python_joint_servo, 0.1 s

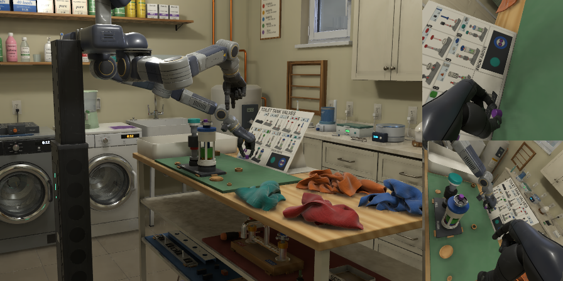R joints 81 87 -75 105 104 -71 -21, 439 -283 316, 0 0 -100, 71 70 0, 46, tips 15 5 124, 15 89 126, 6 43 74, -10 40 66, -21 39 60. L joints -1 72 -105 29 81 -28 -4, 709 20 53, 17 20 -97, -76 65 0, 5, tips 15 -32 124, 16 -60 125, 7 -44 66, -10 -40 58, -21 -40 53. Torso joints 704. Base. Camera -468 -1840 451, 46 87 -15, 88 -47 0
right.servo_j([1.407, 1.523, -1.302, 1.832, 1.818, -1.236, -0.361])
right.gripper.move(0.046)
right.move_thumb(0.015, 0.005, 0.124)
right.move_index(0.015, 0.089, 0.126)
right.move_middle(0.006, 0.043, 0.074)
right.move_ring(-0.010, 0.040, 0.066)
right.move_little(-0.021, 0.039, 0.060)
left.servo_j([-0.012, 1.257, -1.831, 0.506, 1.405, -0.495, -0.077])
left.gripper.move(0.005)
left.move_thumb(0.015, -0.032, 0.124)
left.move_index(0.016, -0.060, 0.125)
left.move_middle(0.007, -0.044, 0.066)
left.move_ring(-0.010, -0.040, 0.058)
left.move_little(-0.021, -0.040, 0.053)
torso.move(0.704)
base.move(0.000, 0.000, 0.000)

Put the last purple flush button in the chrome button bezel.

right.servo_j([1.409, 1.523, -1.301, 1.833, 1.818, -1.236, -0.362])
right.move_index(0.016, 0.089, 0.126)
right.move_little(-0.021, 0.040, 0.060)
left.servo_j([0.061, 1.391, -1.953, 0.754, 1.290, -0.562, 0.239])
left.gripper.move(0.000)
left.move_thumb(0.016, -0.041, 0.121)
left.move_index(0.017, -0.050, 0.122)
left.move_middle(0.007, -0.044, 0.063)
left.move_ring(-0.010, -0.041, 0.056)
left.move_little(-0.021, -0.041, 0.052)
